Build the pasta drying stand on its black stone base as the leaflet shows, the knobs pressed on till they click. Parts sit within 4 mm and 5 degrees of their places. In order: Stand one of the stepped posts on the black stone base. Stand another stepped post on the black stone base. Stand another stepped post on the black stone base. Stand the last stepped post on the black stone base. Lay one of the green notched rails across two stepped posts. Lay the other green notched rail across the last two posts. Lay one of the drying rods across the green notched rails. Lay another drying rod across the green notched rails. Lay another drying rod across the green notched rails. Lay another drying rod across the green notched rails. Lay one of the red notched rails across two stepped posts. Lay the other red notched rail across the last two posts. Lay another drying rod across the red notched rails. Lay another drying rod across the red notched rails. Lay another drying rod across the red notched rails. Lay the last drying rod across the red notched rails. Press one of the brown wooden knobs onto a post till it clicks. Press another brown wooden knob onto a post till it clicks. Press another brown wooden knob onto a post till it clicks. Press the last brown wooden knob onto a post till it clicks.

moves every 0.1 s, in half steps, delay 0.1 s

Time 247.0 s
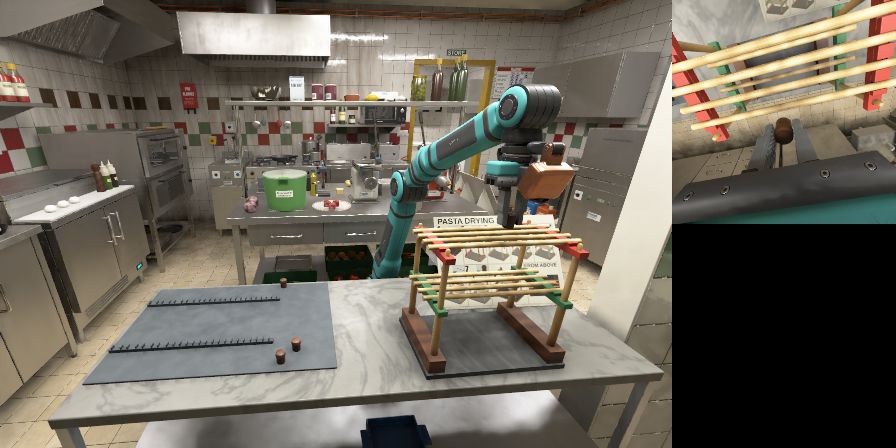C520 R597557404500600492599501510024

R657508500
R651508502
R641508501
R614506502
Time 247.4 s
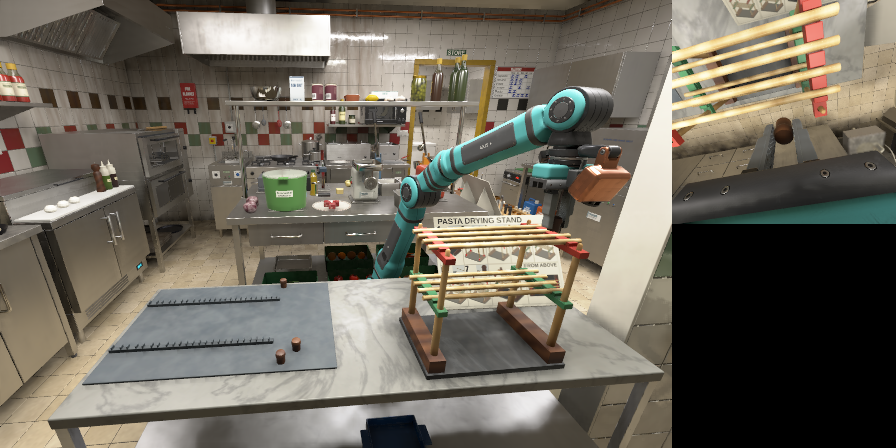C520 R621558403500600492599501510024

R582504501
R548502503
hold
hold
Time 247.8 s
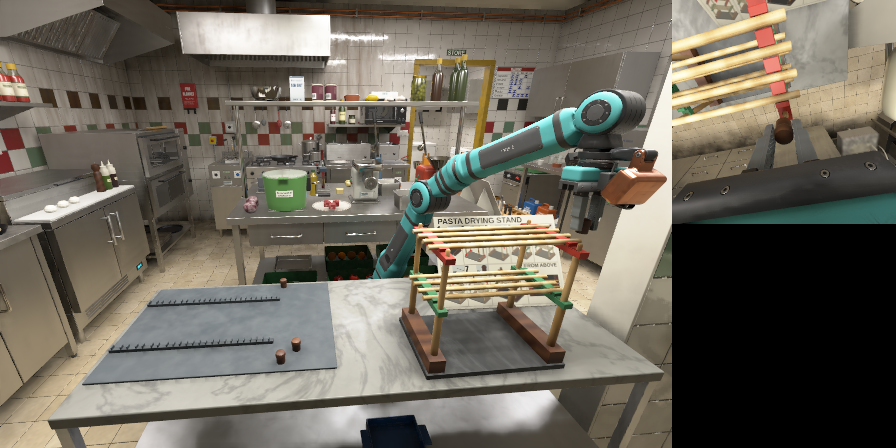C520 R634559403500600492599501510024

hold
hold
R500506500
R498516498500498500500
R498524498
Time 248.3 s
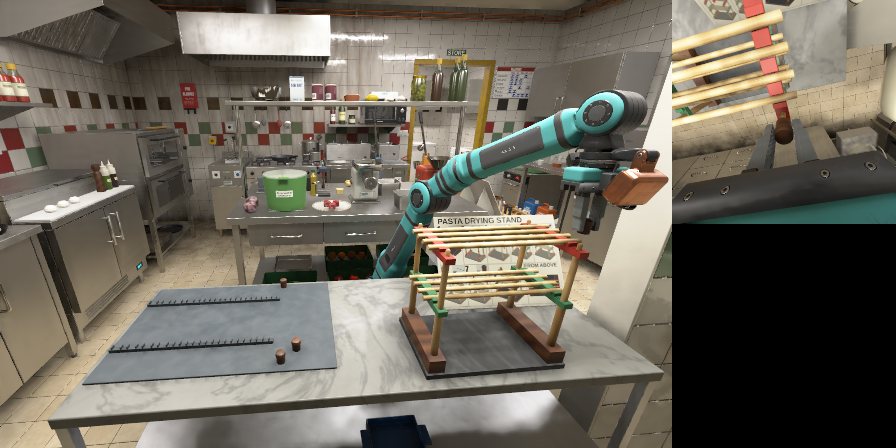C520 R634560403500600492599500511024

R498526498
R500524500
R500520502
R500520502
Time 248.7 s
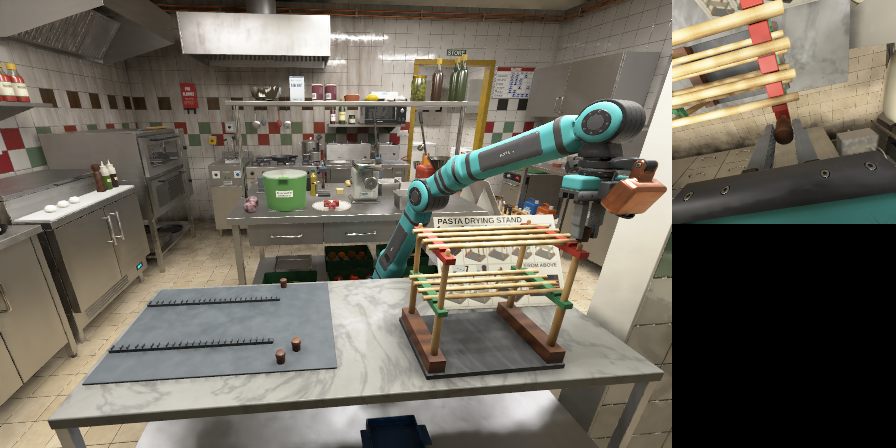C520 R634564402500600492599500511024

R500518502
R498520502
R498522502
R498522502
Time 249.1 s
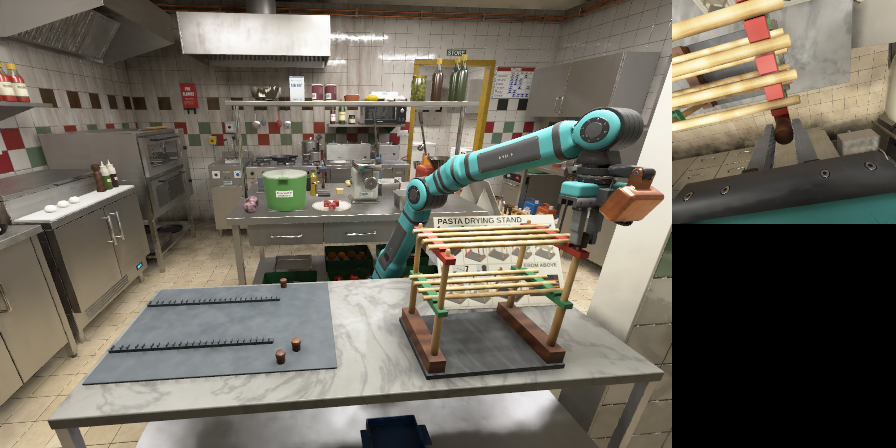C520 R634568402500600492599500511024

R500520502
R500514502
hold
hold
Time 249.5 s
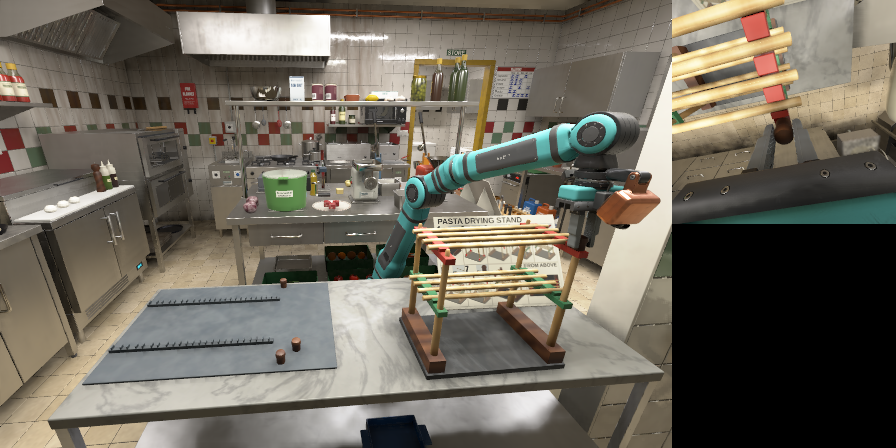C520 R634569403501600491599500511024

hold
R500508498
R500502500
R500496500
R500492502
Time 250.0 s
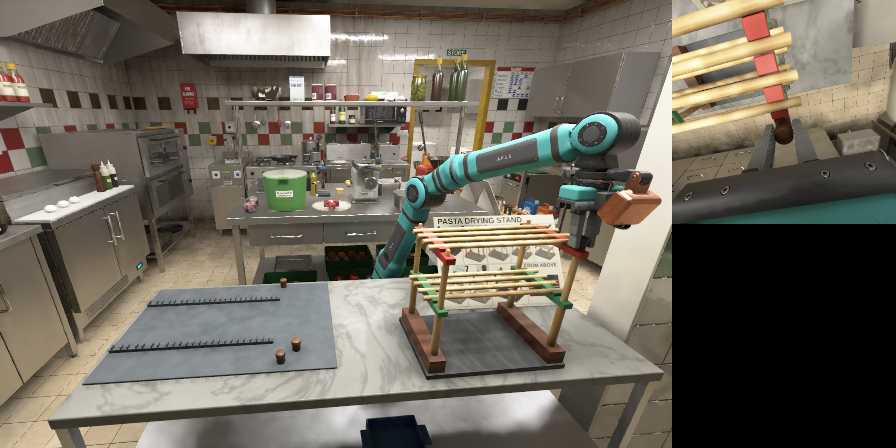C520 R634569402501600492599500511024

R500490502
hold
hold
hold
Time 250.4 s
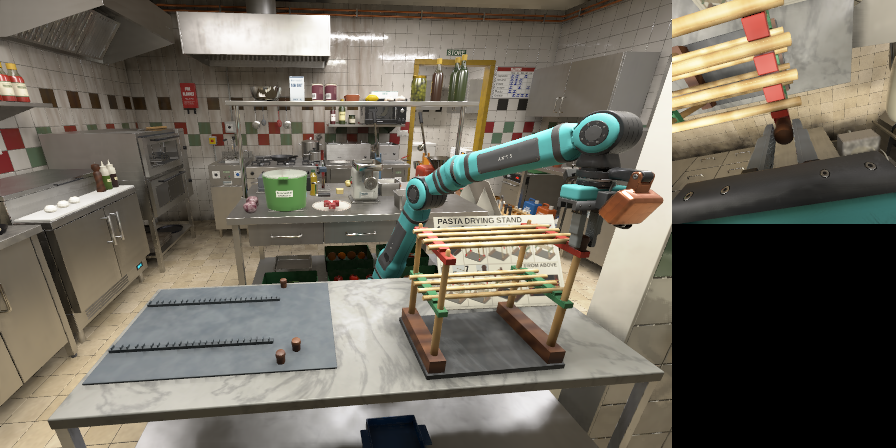C520 R634568402500600492599500511024

hold
R498500502
R498504502500500500511
hold
R500502504
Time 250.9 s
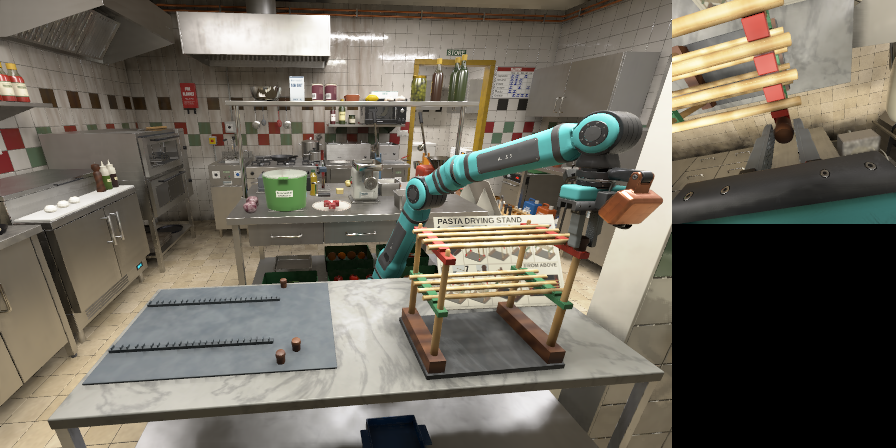C520 R634569402500600492599500511035

hold
hold
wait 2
R498486502
R498472502
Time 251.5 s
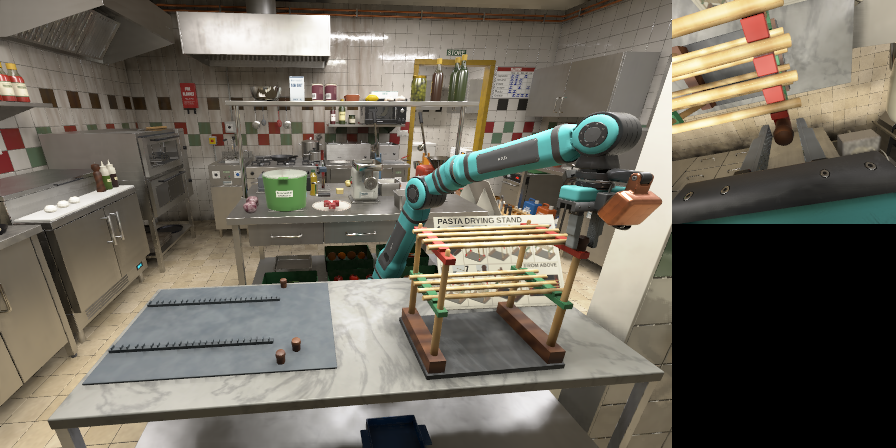C520 R634569402500600492599500511035

R490450503
R475434503
R437432505
R399442506498500498500
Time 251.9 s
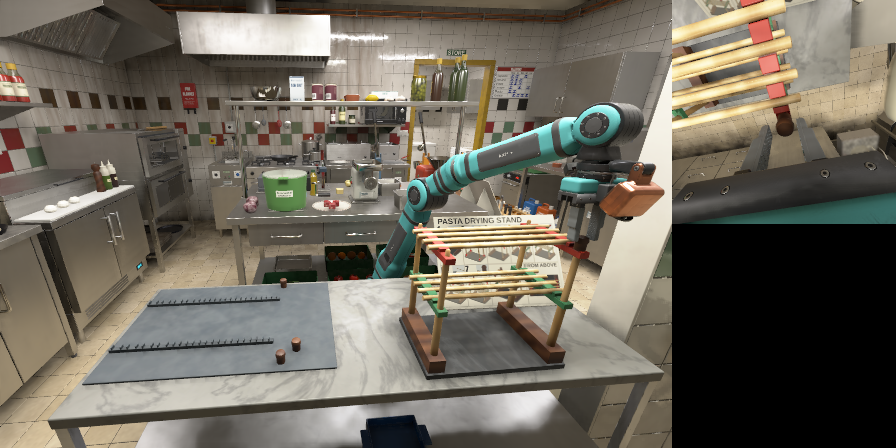C520 R633562402501600492599500511035

R368456507
R354466509
R350476509
R348484509
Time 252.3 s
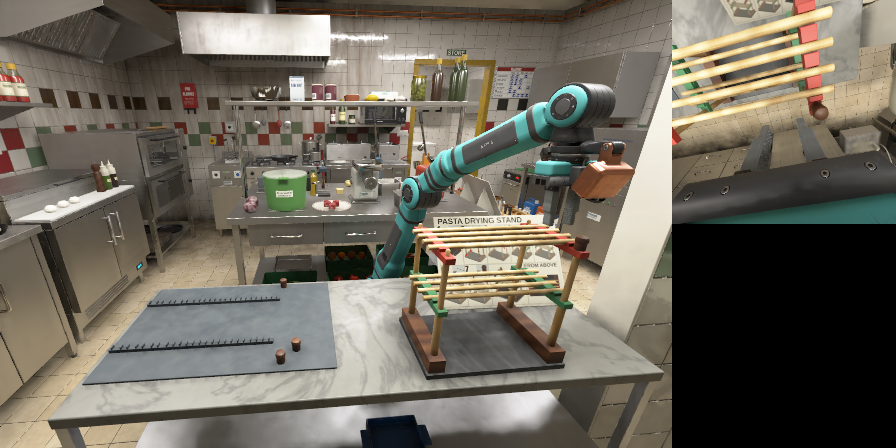C520 R616556403502600491599499511035

R348490509498500502500
R348494511
R348498511
R348504511
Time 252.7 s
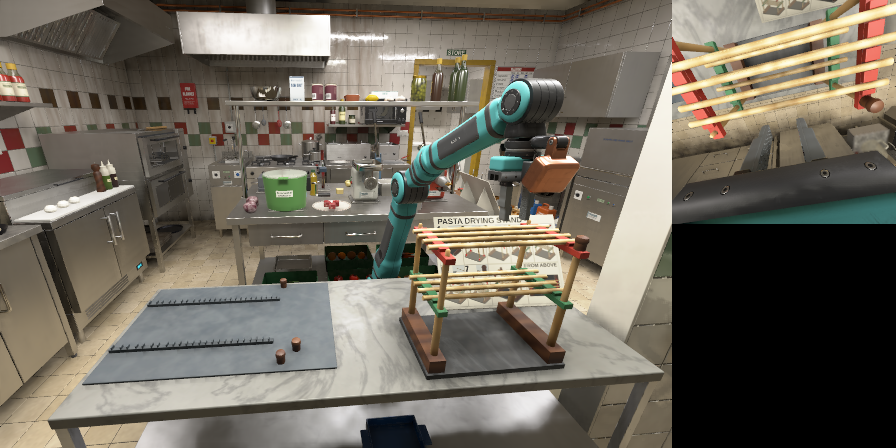C520 R593554404502600491599499511035

R348510509
R350516509
R352524509
R354530509502500502500
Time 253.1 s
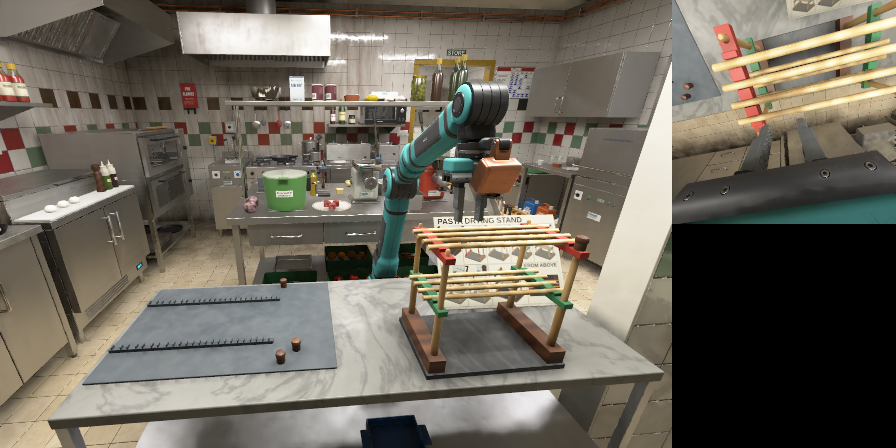C520 R569555405502600490599499511035

R356538510
R358550508
R364562508502500500500
R368570509502500500500
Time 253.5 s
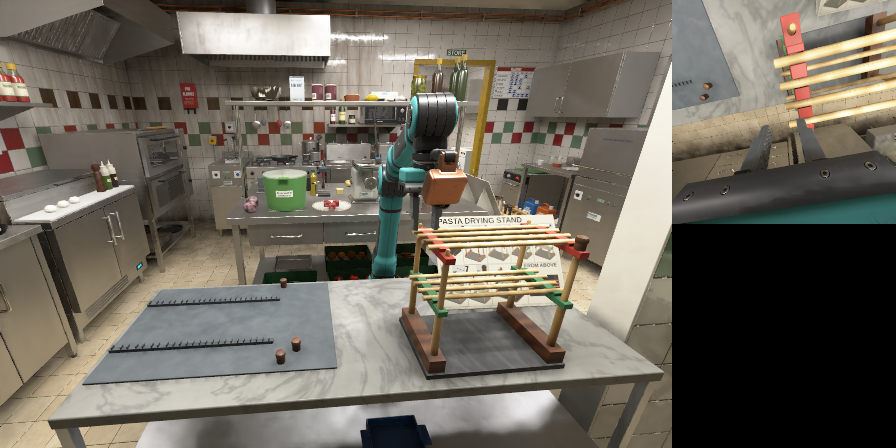C520 R544563406501600491599500511035

R376580510504500500500
R380588508504500502500
R388598507504500502500
R395604506504502502500
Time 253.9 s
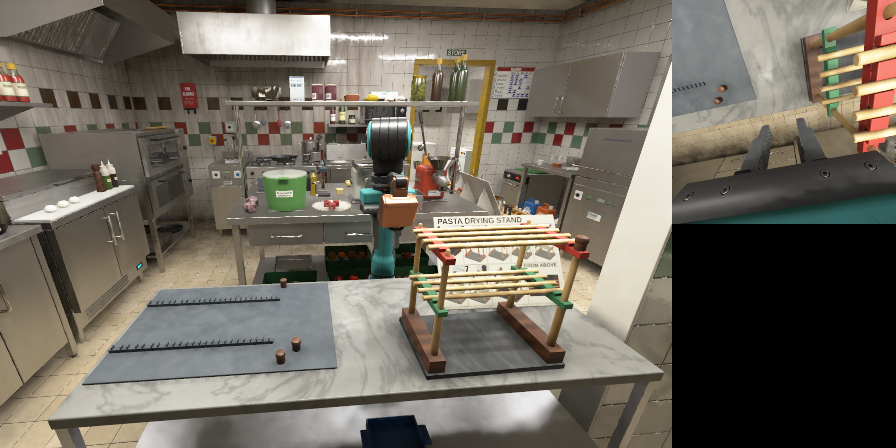C520 R527573407502600493599499512035

R401610507504502502500
R405616505504500502500
R409620506506500501500
R413622507
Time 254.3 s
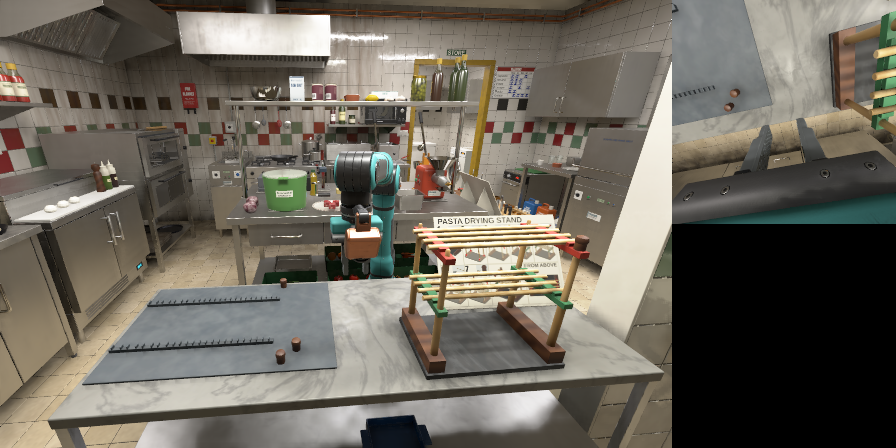C520 R509593407501600496599500511035

R415622509506500501500
R412620510
R410616512504500502500
R406614512
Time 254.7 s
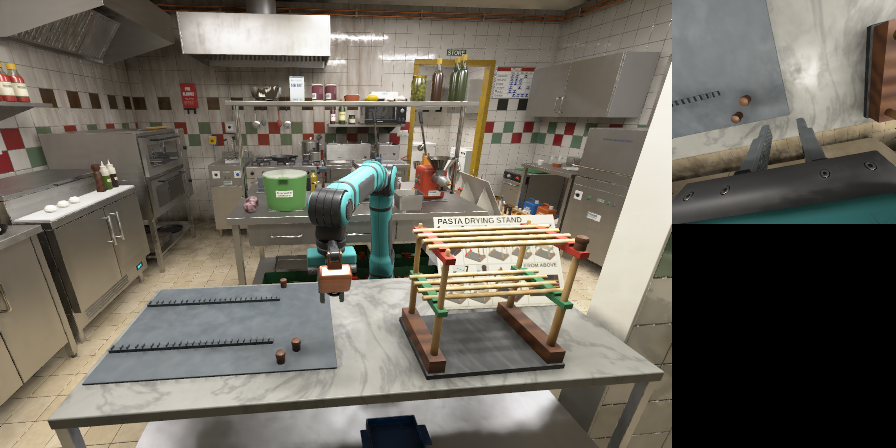C520 R495612408501600499599499511035

R404606513
R408594514
R424572514
R444550512
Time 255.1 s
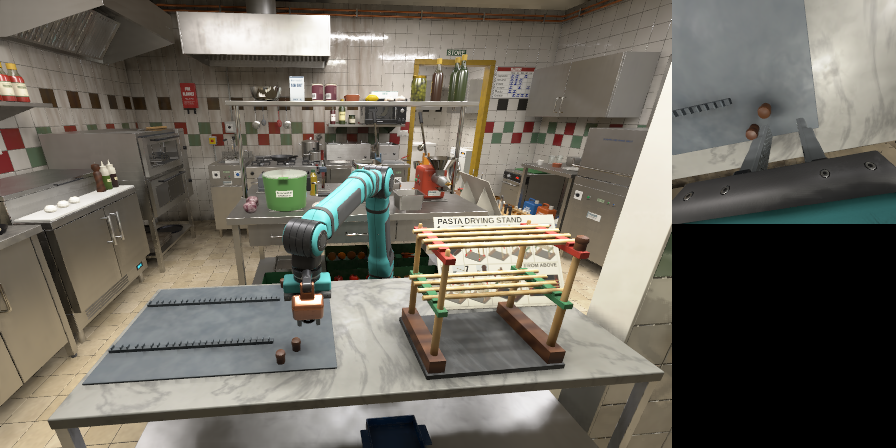C520 R480629409501600500599499511035

R467528506
hold
hold
hold
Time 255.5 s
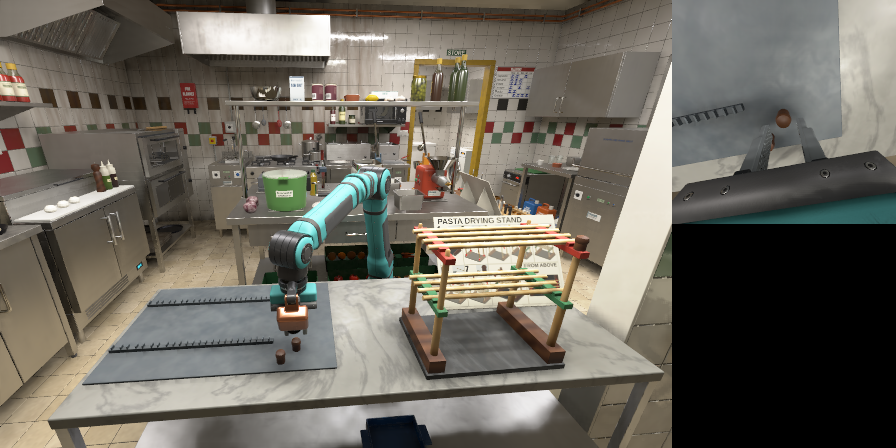C520 R475634410500600499599500511035

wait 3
R502496502
hold
hold
R502504502502500500500
R502516502
R502536502
R502552500
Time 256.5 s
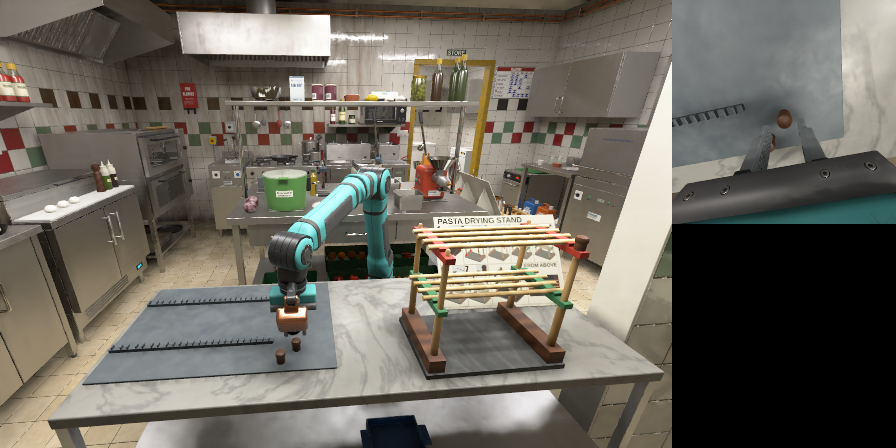C520 R475635410500600500599500511035

R502552502
R502542500
R502524502
hold
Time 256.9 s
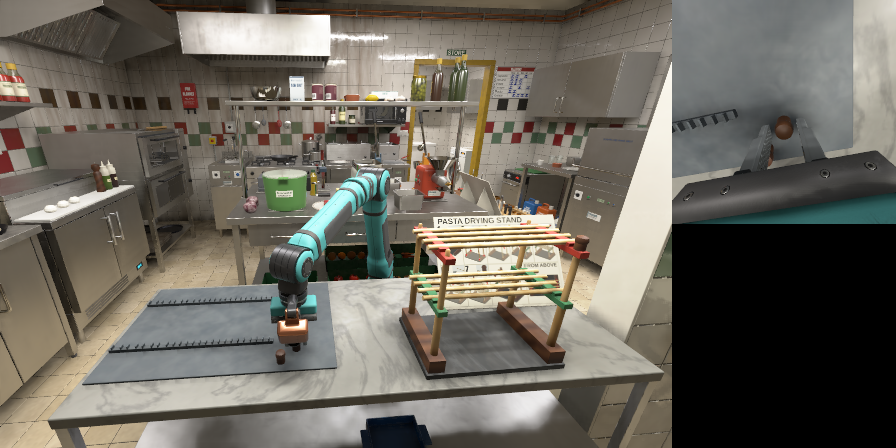C520 R475643410500600501599500511035

R502502502
hold
R502498502500500500481
hold
